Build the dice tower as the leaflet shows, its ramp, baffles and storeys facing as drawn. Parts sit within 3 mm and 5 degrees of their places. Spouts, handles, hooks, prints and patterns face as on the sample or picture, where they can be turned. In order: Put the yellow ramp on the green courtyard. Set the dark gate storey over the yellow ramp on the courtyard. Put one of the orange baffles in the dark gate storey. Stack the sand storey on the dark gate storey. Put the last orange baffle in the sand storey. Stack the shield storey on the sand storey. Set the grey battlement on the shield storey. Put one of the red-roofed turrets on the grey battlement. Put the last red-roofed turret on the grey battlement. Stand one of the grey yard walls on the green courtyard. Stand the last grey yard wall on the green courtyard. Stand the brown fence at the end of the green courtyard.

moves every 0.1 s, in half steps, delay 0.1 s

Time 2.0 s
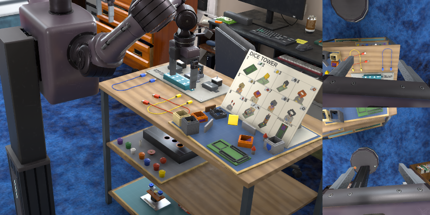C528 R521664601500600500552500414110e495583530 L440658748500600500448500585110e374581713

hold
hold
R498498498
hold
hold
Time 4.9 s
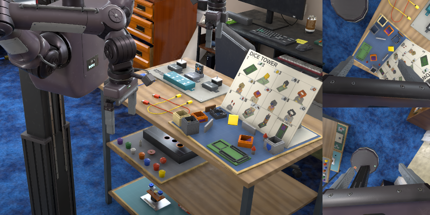C528 R473663526500600500455500411110e403581508 L555658673500600500544500590110e486579712

B506508426
B506508429
B505507432
B505507436
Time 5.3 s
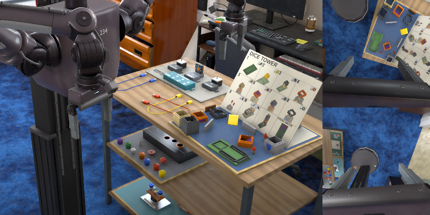C528 R454663518500600500436500423110e381581517 L567658643500600500564500577110e510579696

B504507441
B504506446
B504505452
B503505458
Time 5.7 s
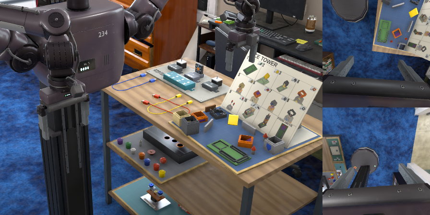C528 R437663515500600500423500436110e365581527 L571658617500600500576500565110e525579680

B502505463
B502504468
B502503475
B502502482
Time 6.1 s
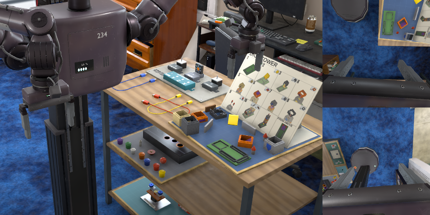C528 R428663515500600500417500444110e356581536 L572658603500600500582500557110e533579668

B501501489
hold
hold
hold
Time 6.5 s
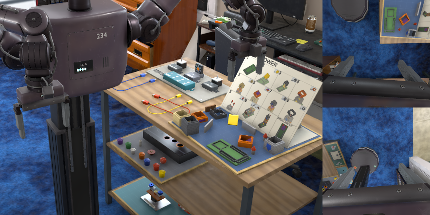C528 R425663515500600500415500447110e353581538 L571658598500600500584500553110e535579664

L501490526500504500460e480484506
L505484554500508500460e465480523
L506494580500512500460
L508514598500516500500
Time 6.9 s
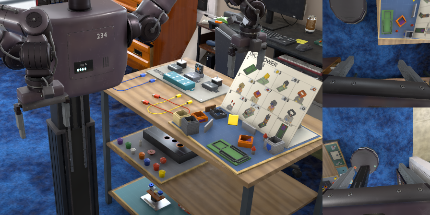C528 R425663515500600500415500447110e353581538 L572656606500600500587500550110e531576667

L512532606500518500460
L512544604500518500471
L512552598502516498500e473516545
L510556594502516498500e473510535
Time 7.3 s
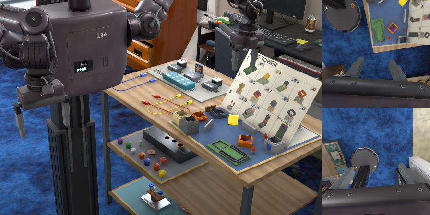C528 R425663515500600500415500447110e353581538 L575664628499600499593501538062e525581682

L508558590502516500500e481518536
L508562588500516500500e485522532
L508566588500518500500
L508568588502518498500
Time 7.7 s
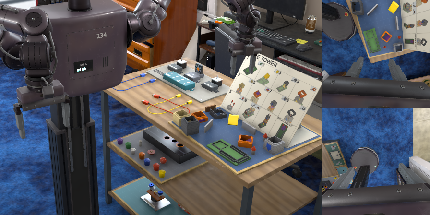C528 R425663515500600500415500447110e354581538 L578678648499600499597501525062e520585690

L508572584500516498500
L508572582500516500500
L508574580500516498500
L506578578500516498500
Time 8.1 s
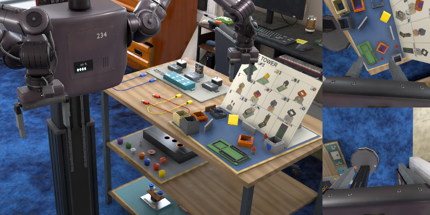C528 R425663515500600500415500447110e354581538 L581695667499600499599501512062e519588693

L506578576502518500500
L506580572502518500500e532522495
L507584568500516498500e536528493
L505586566500516498500
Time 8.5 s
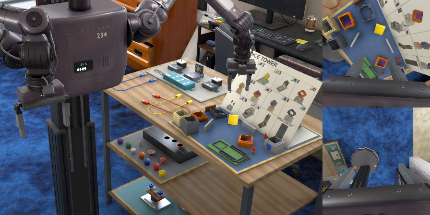C528 R425663515500600500415500447110e354581538 L583711682499600500600501500062e525593694

L503588562500516498500
L505590556500516498500
L503590546500516500500
L501584536500514500500
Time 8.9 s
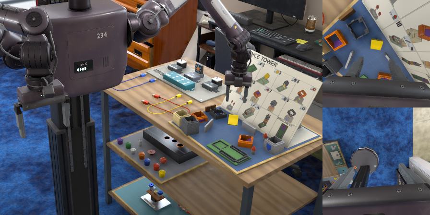C528 R425663515500600500415500447110e354581538 L585734697499600500599500486062e533604693

L502568522500512498500
L500548510502508498500
L498524504
hold
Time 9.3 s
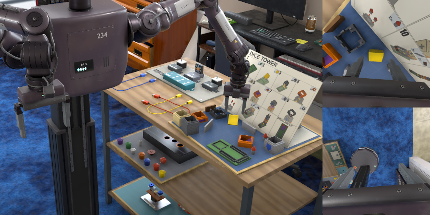C528 R425663515500600500415500447110e354581538 L585748701499600500598501478062e541615690

hold
hold
hold
hold
hold
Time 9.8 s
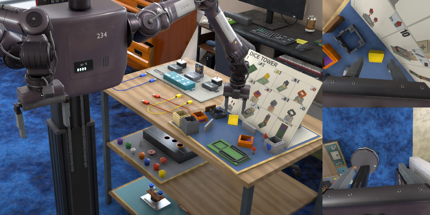C528 R425663515500600500415500447110e354581538 L585748701500600500598500478062e541616690

L496496498
hold
hold
hold
L496522500
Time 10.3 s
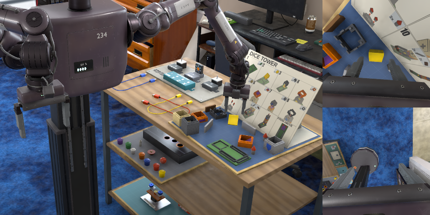C528 R425663515500600500415500447110e354581538 L585748701500600500598500478062e541615690

L494542500498498500500
L496546500
L498538500
L498520500
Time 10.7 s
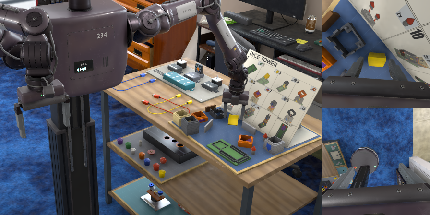C528 R425663515500600500415500447110e354581538 L585756701499600499598501479062e544621688

hold
L496498500
L496498500
hold
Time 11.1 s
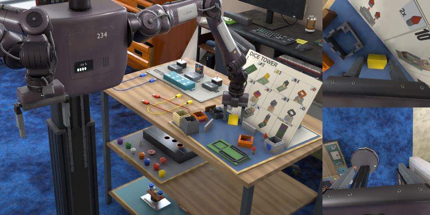C528 R425663515500600500415500447110e354581538 L585758701500600499598500479062e545623687

hold
L498498500500500498476
hold
L498498500500500500500
hold
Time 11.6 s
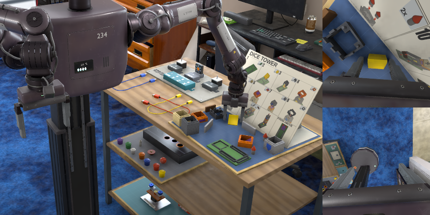C528 R425663515500600500415500447110e354581538 L584758701500600499598500479062e544623687

hold
hold
hold
hold
L496486498500498500497
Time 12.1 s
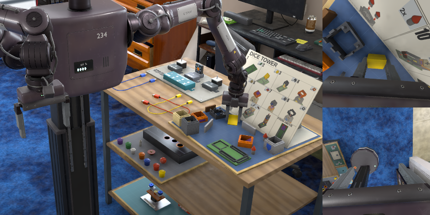C528 R425663515500600500415500447110e354581538 L585758701500600500598500479041e545623687

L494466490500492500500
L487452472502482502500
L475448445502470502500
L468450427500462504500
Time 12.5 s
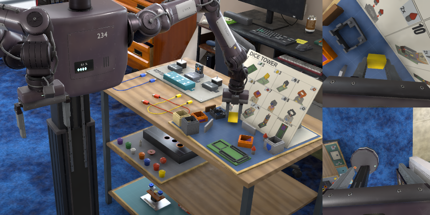C528 R425663515500600500415500447110e354581538 L583752698499600500599501486041e542618689

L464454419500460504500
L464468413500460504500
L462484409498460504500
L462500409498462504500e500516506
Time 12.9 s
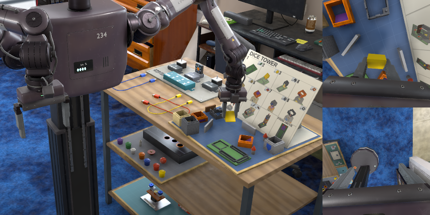C528 R425663515500600500415500447110e354581538 L577743682497600500599503513041e537611693

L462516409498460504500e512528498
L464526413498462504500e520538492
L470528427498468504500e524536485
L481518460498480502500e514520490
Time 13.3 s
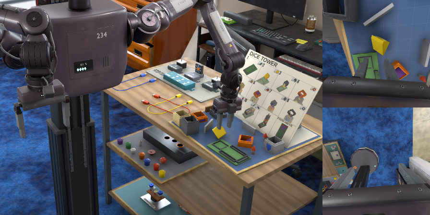C528 R425663515500600500415500447110e354581538 L569745662495600498591506542038e538616693

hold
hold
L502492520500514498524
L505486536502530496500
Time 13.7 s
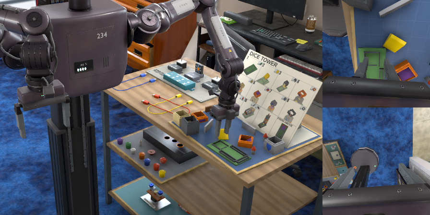C528 R425663515500600500415500447110e354581538 L566748655494600496585507553038e540619692

L509490550504540492500
L511496558502544492500
L509504552502538494500
L507508536502528494500
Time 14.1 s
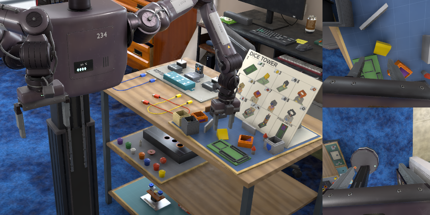C528 R425663515500600500415500447110e354581538 L568747665498600499596502527062e538614693

L504504518500516496500
hold
hold
hold
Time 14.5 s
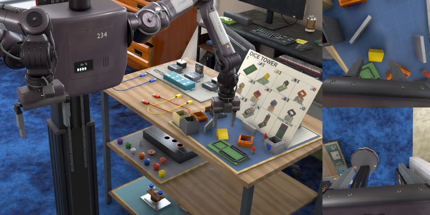C528 R425663515500600500415500447110e354581538 L570748670500600500599500513062e538613693

hold
hold
L496500502
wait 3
L498520500
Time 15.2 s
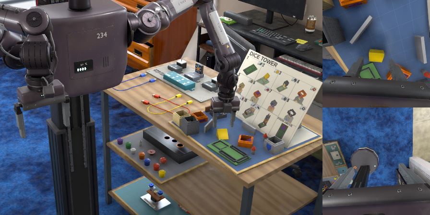C528 R425663515500600500415500447110e354581538 L569748670500600500599500514062e538613693

L498542500500498500500
L498544500
L498536500
L498520500
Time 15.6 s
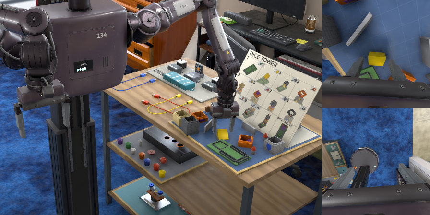C528 R425663515500600500415500447110e354581538 L569755670500600500599500515062e541618690

hold
hold
hold
hold
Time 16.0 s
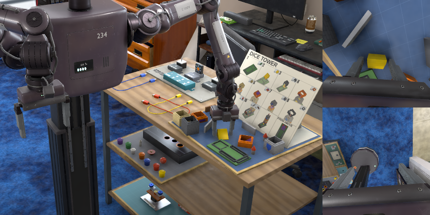C528 R425663515500600500415500447110e354581538 L569758670500600500599500515062e543620689

L498500500500500500476
hold
hold
hold
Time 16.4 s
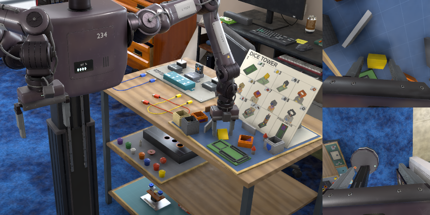C528 R425663515500600500415500447110e354581538 L569758670500600500599500515055e543620689

hold
hold
L498488498500498500500
L496470492500492502500
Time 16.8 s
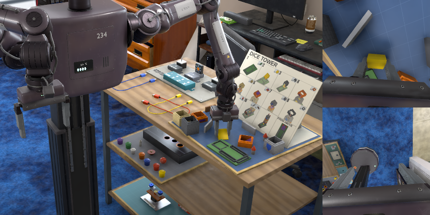C528 R425663515500600500415500447110e354581538 L569758670500600500599500515041e543620689

L493460474498480504500
L485460448498464506500
L479474436498454506500
L479494432496454506500
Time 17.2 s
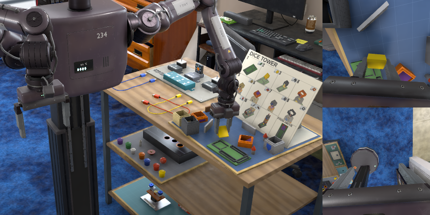C528 R425663515500600500415500447110e354581538 L567750662497600499594504535041e540617691

L483506442496460506500
L489510458498470506500
L491508476498482504500
L494502490
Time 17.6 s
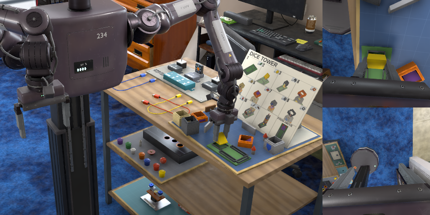C528 R425663515500600500415500447110e354581538 L564752651493600496582508557041e543621689

hold
hold
hold
L498502502500498500500
